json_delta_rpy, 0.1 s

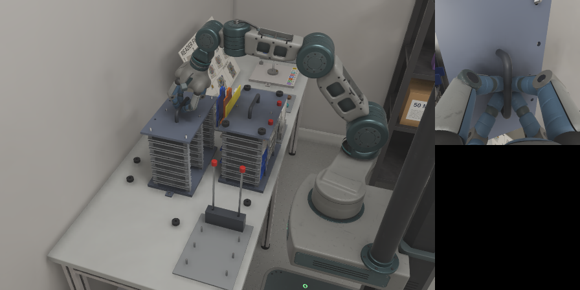R 577 -135 264, 37 -1 -93, 65 -71 27, 14, tips 0 -17 156, 16 0 157, 0 16 157, -17 0 156. Base. Camera 135 866 951, 24 -75 -62, -95 -31 1

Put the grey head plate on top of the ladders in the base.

{"arm": {"grip": 0.10, "thumb": {"thumb_x": 0.0, "thumb_y": -9.8, "thumb_z": 4.1}, "index": {"index_x": 15.3, "index_y": 0.5, "index_z": 7.2}, "middle": {"middle_x": 0.5, "middle_y": 15.3, "middle_z": 7.2}, "ring": {"ring_x": -15.3, "ring_y": 0.5, "ring_z": 7.1}}}
